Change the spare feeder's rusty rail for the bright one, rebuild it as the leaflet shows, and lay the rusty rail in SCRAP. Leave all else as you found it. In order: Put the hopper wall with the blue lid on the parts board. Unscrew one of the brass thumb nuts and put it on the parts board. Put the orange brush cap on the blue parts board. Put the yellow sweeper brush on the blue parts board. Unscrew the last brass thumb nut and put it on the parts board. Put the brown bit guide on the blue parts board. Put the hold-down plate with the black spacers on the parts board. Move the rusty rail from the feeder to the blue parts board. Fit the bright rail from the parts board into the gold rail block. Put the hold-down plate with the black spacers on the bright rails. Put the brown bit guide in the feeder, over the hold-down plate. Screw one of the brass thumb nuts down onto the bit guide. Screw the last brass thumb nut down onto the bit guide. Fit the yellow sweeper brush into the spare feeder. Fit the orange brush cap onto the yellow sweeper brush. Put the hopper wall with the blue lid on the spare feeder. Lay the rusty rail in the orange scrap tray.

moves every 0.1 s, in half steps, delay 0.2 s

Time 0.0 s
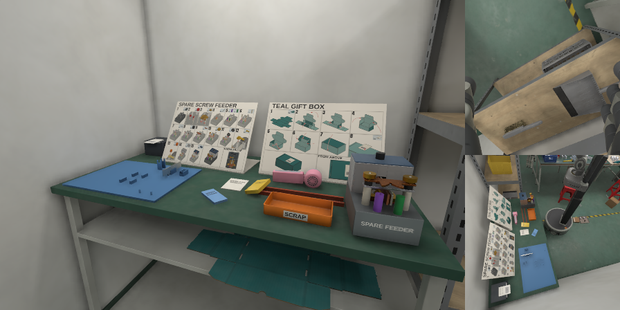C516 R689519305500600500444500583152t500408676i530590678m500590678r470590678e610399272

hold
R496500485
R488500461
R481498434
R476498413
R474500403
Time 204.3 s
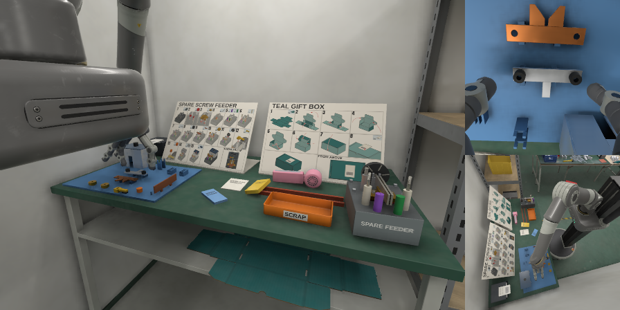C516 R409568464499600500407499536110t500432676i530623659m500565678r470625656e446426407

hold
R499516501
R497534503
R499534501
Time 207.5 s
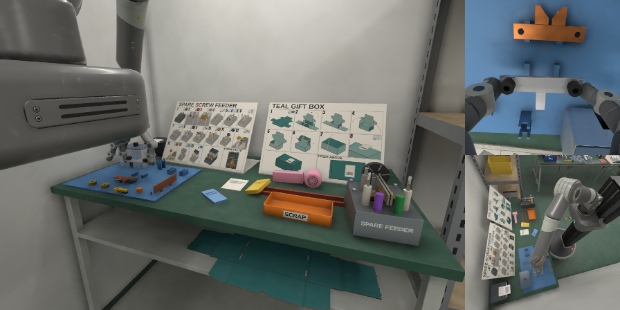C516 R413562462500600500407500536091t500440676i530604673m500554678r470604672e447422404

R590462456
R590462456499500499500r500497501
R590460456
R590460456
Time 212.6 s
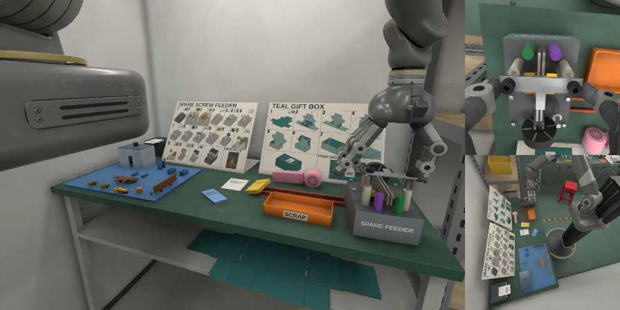C516 R585546373499600500406499535091t500440676i530603674m500554678r470595676e523415328

R500514500
R499512499
hold
hold
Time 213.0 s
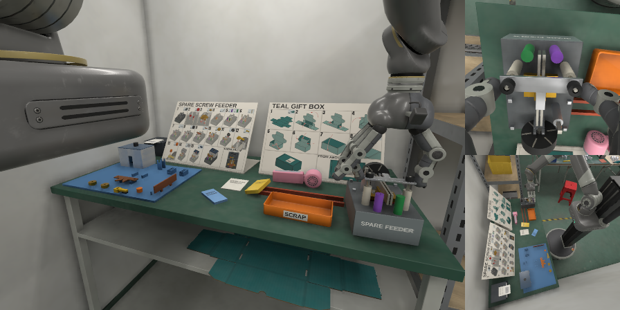C516 R585549373499600500406499535091t500440676i530603674m500554678r470595676e524417328

hold
R500504500
R501510501
R501514501499498499500
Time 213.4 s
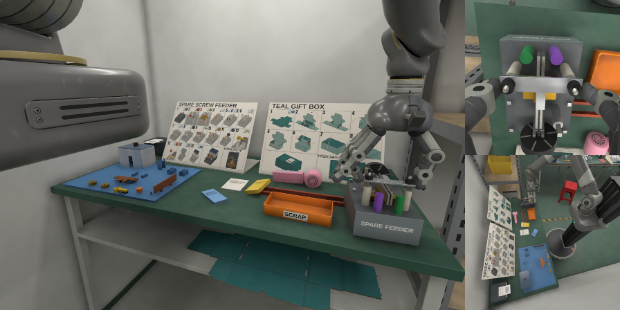C516 R585549373499600500406499535091t500440676i530603674m500554678r470595676e524417328

R500512500
R497508500500500500500
R499506499
R500504500
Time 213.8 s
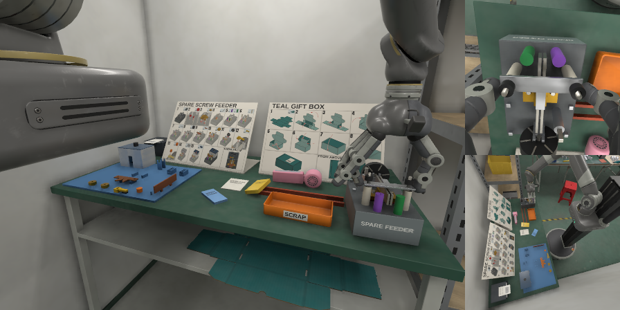C516 R585552373499600499406500534091t500440676i530603674m500554678r470595676e525418329

hold
hold
hold
R500494500
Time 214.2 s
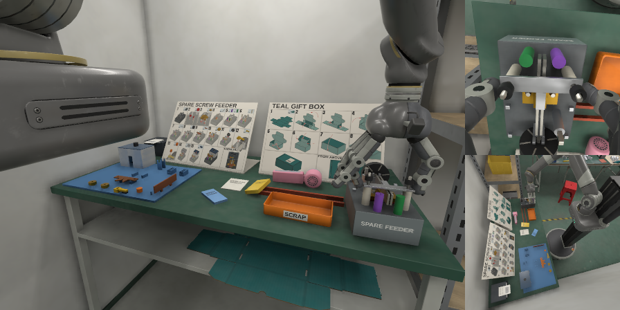C516 R585553373499600500406499534091t500440676i530603674m500554678r470595676e526419329

R500488500
R500486500
R499488499
R500492500
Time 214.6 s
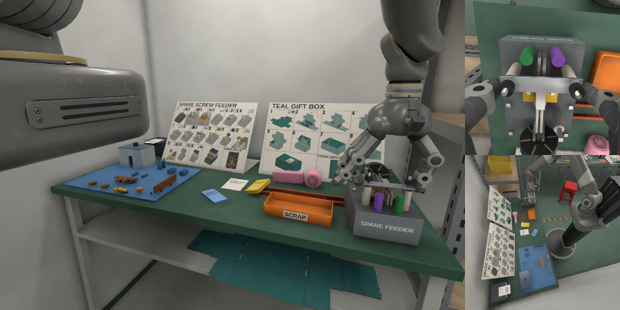C516 R585551373499600500406500534091t500440676i530603674m500554678r470595676e525418329

R500494500
hold
hold
R501502501
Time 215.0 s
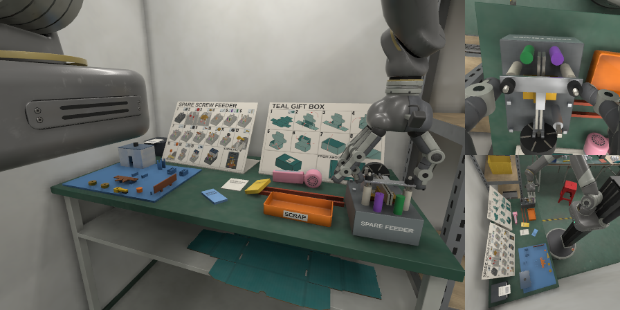C516 R585549373499600500406500534091t500440676i530603674m500554678r470595676e524417328

R501504501
R500508500
R499510499
R500512500
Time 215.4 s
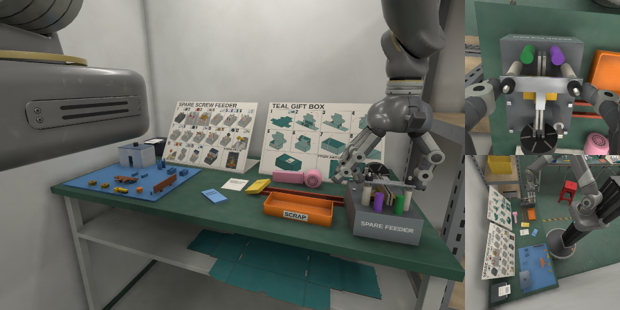C516 R585550373499600500406499534091t500440676i530603674m500554678r470595676e525418329

R500512500
hold
hold
hold
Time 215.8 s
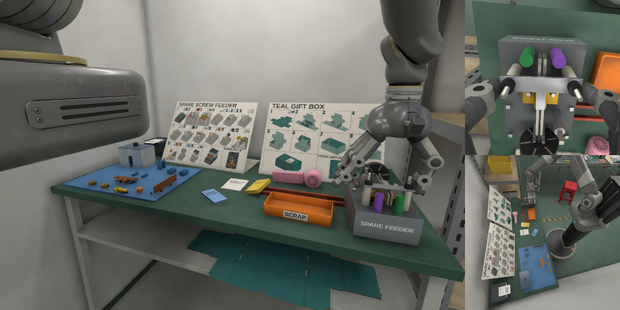C516 R585553373499600500406500534091t500440676i530603674m500554678r470595676e525419329

Rt500507500i500504498m500490500
Rt500502500i500502499m500497500
Rt500499500i500499500m500501500
Rt500497500i500498501m500502500
Rt500496500m500503500
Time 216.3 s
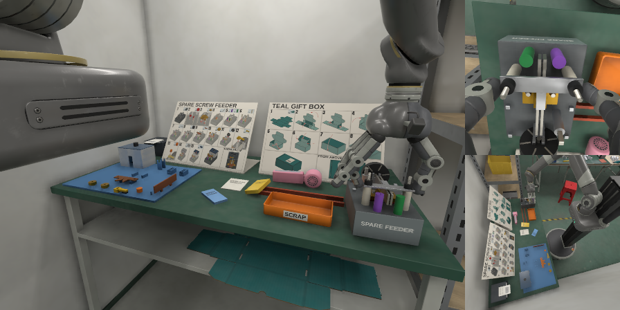C516 R585553373499600500406499534092t500440676i530605672m500555678r470595676e525419329

Rt500495500m500504500
Rt500494500i500511493m500509500r500514493
Rt500495500i500514491r500520489
Ri500516489m500505500r500522486
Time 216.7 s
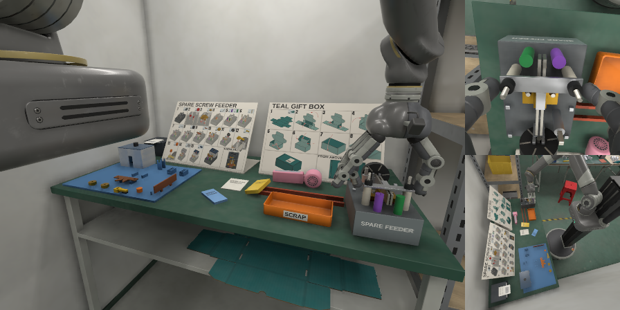C516 R585553373499600500406499534100t500436676i530603673m500559678r470595676e525419329

Ri500511491r500515489
Ri500509492r500511491
R500494500
R500486500i500504497r500504496
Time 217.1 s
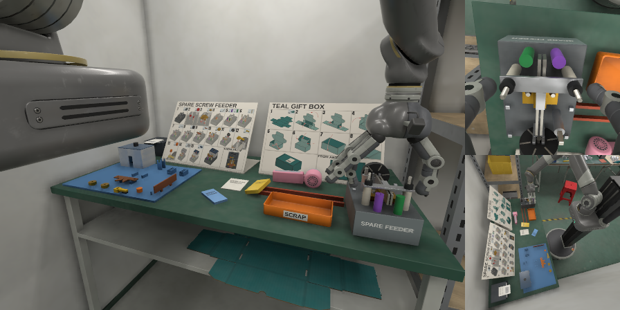C516 R585553373499600500406499534110t500432676i530618663m500565678r470617663e525419329

R499476501r500502498
R500472500i500501499
R500470500
R500470500r500501500
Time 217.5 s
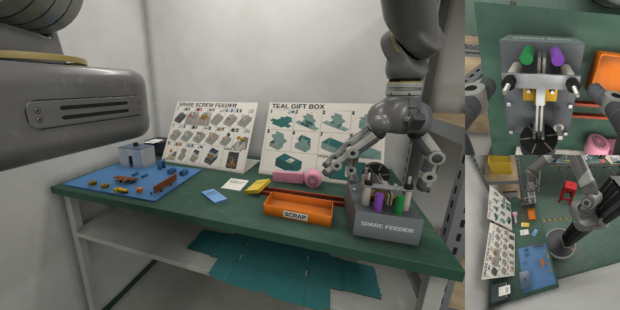C516 R585549373499600500406500534110t500432676i530625657m500565678r470624657e524416328

R500470500
R497470500
R483472506e486480492
R465474513
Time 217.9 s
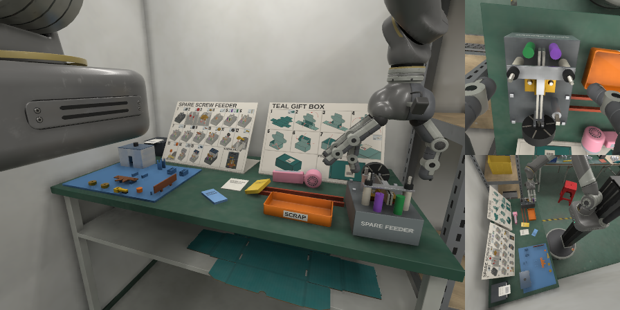C516 R585542373500600500406500534110t500432676i530624657m500565678r470625656e521412328

R435484526501500499500
R410496538
R399500541
R397500540499500501500
